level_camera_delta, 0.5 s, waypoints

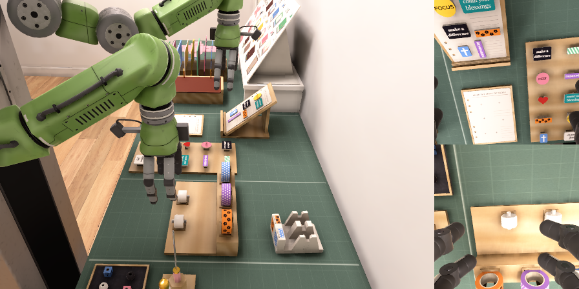R -96 441 512, 3 100 0, 3 0 100, 71, tips 18 -48 147, 18 40 147, -18 40 147, -18 -40 147. L 34 372 909, 0 100 0, -13 0 -99, 126, tips 18 74 147, 18 -74 147, -18 -74 147, -18 74 147. Base. Camera 1386, 1 56 83, 100 -2 0

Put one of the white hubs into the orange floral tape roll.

R488548503500498500469t500520500i500488500m500488500r500512500 L500500500500500500500 B500500500
